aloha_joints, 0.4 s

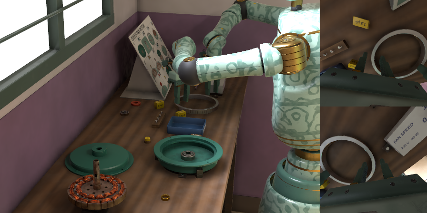R joints 107 34 -110 119 -121 87 -90, 428 -122 46, 0 -1 -100, -50 -87 0, 37. L joints 89 14 -85 88 112 -112 80, 513 25 48, 2 2 -100, -50 -87 -2, 36. Torso joints 233. Base. Camera -54 1906 801, 31 -88 -37, -94 -33 1
[1.547, 0.245, -1.484, 1.541, 1.950, -1.956, 1.396, 0.33, 1.866, 0.588, -1.915, 2.071, -2.115, 1.522, -1.574, 0.34, 0.233, 0.000, 0.000, 0.000]

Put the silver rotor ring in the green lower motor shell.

[1.496, 0.246, -1.491, 1.528, 1.879, -1.916, 1.365, 0.33, 1.813, 0.574, -1.941, 2.044, -2.162, 1.480, -1.551, 0.34, 0.233, 0.000, 0.000, 0.000]
